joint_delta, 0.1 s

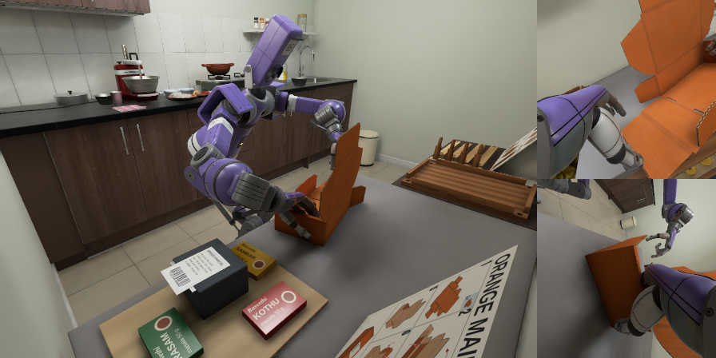R joints 82 63 -15 50 110 -95 -132, 560 -499 803, 64 14 -76, -14 99 6, 32, tips 15 23 125, 21 70 126, 4 70 126, -12 71 121. L joints 120 19 -82 106 45 -68 73, 555 -119 832, 8 -25 -96, -91 37 -17, 49, tips 15 -3 124, 15 -91 125, 6 -44 75, -10 -40 66. Torso joints 235. Base. Camera 742 -1090 1238, -41 81 -43, 89 45 0

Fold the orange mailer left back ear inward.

R445545539575541504545514t500494500i500506500m500506500r500505500 L500500500501500500500501t500500500i500500500m500500499r500501500 B500500500
